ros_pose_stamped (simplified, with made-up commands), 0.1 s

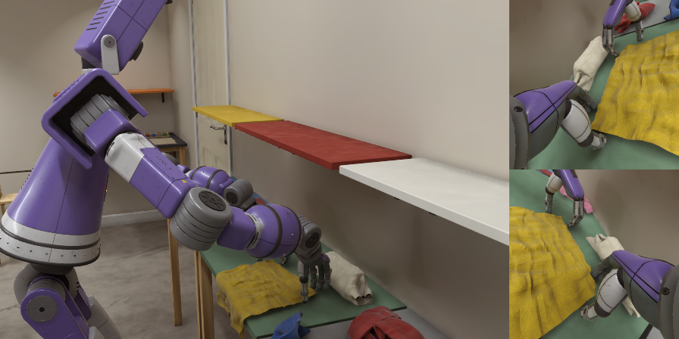R 519 -215 22, 0 0 -100, 70 71 0, 65, tips 15 7 124, 21 87 125, 4 87 125, -13 87 122. L 501 24 19, 0 0 -100, -80 60 0, 55, tips 15 -12 124, 21 -82 126, 4 -82 125, -13 -82 122. Base. Camera 17 -1287 605, 31 93 -22, 95 -32 -2
right_pose: {position: {x: 0.5194, y: -0.2145, z: 0.0219}, orientation: {x: 0.381, y: 0.925, z: 0.000, w: 0.001}}
right_gripper: {position: 0.0650}
right_thumb: {thumb_x: 0.0150, thumb_y: 0.0067, thumb_z: 0.1244}
right_index: {index_x: 0.0212, index_y: 0.0867, index_z: 0.1255}
right_middle: {middle_x: 0.0039, middle_y: 0.0867, middle_z: 0.1252}
right_ring: {ring_x: -0.0125, ring_y: 0.0873, ring_z: 0.1218}
left_pose: {position: {x: 0.5005, y: 0.0241, z: 0.0189}, orientation: {x: -0.450, y: 0.893, z: 0.000, w: 0.000}}
left_gripper: {position: 0.0551}
left_thumb: {thumb_x: 0.0148, thumb_y: -0.0116, thumb_z: 0.1241}
left_index: {index_x: 0.0212, index_y: -0.0817, index_z: 0.1255}
left_middle: {middle_x: 0.0038, middle_y: -0.0818, middle_z: 0.1253}
left_ring: {ring_x: -0.0127, ring_y: -0.0819, ring_z: 0.1216}
base: {forward: 0.0000, left: 0.0000, turn_left: 0.000}

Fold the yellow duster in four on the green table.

right_pose: {position: {x: 0.5194, y: -0.2144, z: 0.0161}, orientation: {x: 0.381, y: 0.925, z: 0.000, w: 0.001}}
right_gripper: {position: 0.0651}
right_thumb: {thumb_x: 0.0151, thumb_y: 0.0073, thumb_z: 0.1243}
right_index: {index_x: 0.0211, index_y: 0.0862, index_z: 0.1254}
right_middle: {middle_x: 0.0039, middle_y: 0.0869, middle_z: 0.1253}
right_ring: {ring_x: -0.0125, ring_y: 0.0869, ring_z: 0.1218}
left_pose: {position: {x: 0.5004, y: 0.0239, z: 0.0133}, orientation: {x: -0.451, y: 0.893, z: 0.002, w: -0.001}}
left_gripper: {position: 0.0554}
left_thumb: {thumb_x: 0.0148, thumb_y: -0.0119, thumb_z: 0.1242}
left_index: {index_x: 0.0212, index_y: -0.0819, index_z: 0.1251}
left_ring: {ring_x: -0.0127, ring_y: -0.0814, ring_z: 0.1215}
base: {forward: -0.0001, left: 0.0000, turn_left: 0.000}
